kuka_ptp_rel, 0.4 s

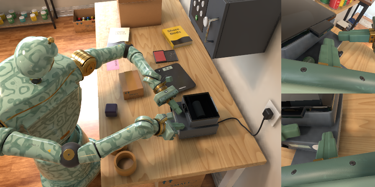R joints 93 -21 -73 45 -132 41 -8, 650 298 871, 43 75 -50, 88 -48 3, 0. L joints 11 71 1 123 -149 27 32, 603 356 883, 92 -29 -26, -28 -96 7, 0. Torso joints 153. Camera 873 -260 1749, -41 52 -75, 80 59 -3

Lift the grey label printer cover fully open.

R: PTP_REL {A1 -0.80, A2 -0.32, A3 0.01, A4 -0.90, A5 0.26, A6 -1.23, A7 -0.59}
R: GRIP(0.4)
L: PTP_REL {A1 1.60, A2 0.51, A3 -1.63, A4 -1.88, A5 2.60, A6 -1.97, A7 -0.96}
